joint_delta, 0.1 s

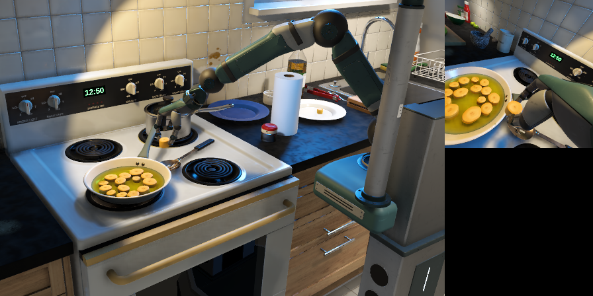R joints -47 30 95 15 29, 480 497 136, -13 29 -95, 91 41 0, 16, tips 15 25 124, 15 68 125, 6 44 65. Torso joints 657. Base. Camera -722 1067 725, 76 -49 -42, -53 -85 4

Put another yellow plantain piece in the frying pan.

R458542451506501485t501507499i501494499m500500500 B500500500
